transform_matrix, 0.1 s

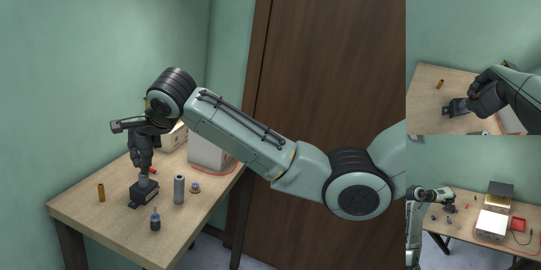R 765 117 105, 4 -3 -100, 85 -52 5, 10, tips 21 42 147, 32 70 149, 8 71 149, -13 52 68. Camera 359 542 484, 44 -77 -45, -85 -52 6
matrix: 0.522 0.852 0.045 0.765 0.853 -0.521 -0.027 0.117 0.001 0.052 -0.999 0.105; gripper: 0.010; thumb: 0.021 0.042 0.147; index: 0.032 0.070 0.149; middle: 0.008 0.071 0.149; ring: -0.013 0.052 0.068

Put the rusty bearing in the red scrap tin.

matrix: 0.522 0.852 0.048 0.765 0.853 -0.521 -0.026 0.117 0.003 0.055 -0.998 0.121; gripper: 0.000; thumb: 0.023 0.073 0.133; index: 0.028 0.054 0.143; middle: 0.007 0.055 0.141
